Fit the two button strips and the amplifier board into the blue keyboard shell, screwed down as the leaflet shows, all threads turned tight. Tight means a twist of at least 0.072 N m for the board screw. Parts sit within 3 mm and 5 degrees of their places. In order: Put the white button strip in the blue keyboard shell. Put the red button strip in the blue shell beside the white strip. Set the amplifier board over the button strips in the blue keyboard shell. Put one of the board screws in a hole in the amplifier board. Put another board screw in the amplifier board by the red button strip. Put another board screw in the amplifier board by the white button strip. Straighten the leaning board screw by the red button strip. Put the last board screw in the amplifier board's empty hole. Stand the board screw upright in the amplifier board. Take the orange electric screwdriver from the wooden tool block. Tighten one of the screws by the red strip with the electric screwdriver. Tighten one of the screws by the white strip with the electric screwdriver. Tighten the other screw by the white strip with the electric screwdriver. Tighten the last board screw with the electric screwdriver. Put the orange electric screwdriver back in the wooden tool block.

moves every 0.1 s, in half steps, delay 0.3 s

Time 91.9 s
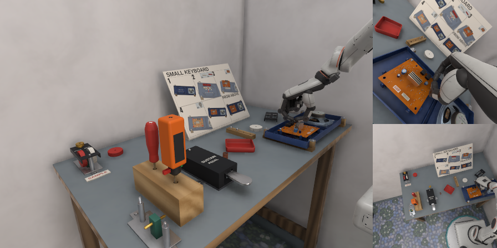C520 R611583477498600501417498555000t525553655i527575656m509564589r486561579l469559572e652461379

R500492500
R500492502
R498494502
R500500502
R500504500
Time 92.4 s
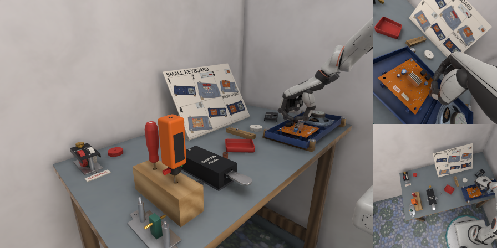C520 R611582477499600501417498555000t525554655i527575656m509564589r486561579l469559572e652461378

R500506500t502510494i500496499
R500506498t501507496i500498499
Ri500497499
Rt501508495i500496498
Rt502509496i501494498
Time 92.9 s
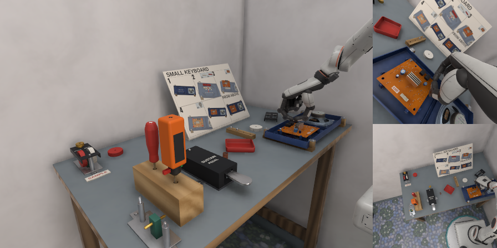C520 R611583478499600501417498555000t525554654i527576657m509564589r486561579l469559572e652462379

Rt502510495i501493497
Rt502512494i502491496
R502504500
R502506500
hold
